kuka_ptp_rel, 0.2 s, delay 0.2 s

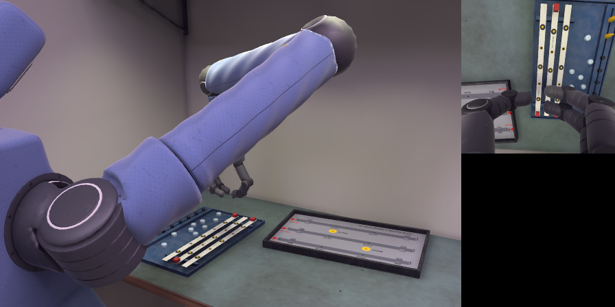R joints 122 28 -116 103 -74 24 81, 758 -118 150, 0 -1 -100, 15 99 -1, 19, tips 0 -21 159, 15 20 160, -15 20 160. Torso joints 540. Base. Camera -411 -719 635, 86 44 -26, 44 -90 -3

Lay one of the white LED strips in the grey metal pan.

PTP_REL {A1 -1.99, A2 -0.04, A3 -0.76, A4 0.18, A5 1.42, A6 -2.12, A7 0.42}
GRIP(18.6)
SET_torso({t1 1.2})
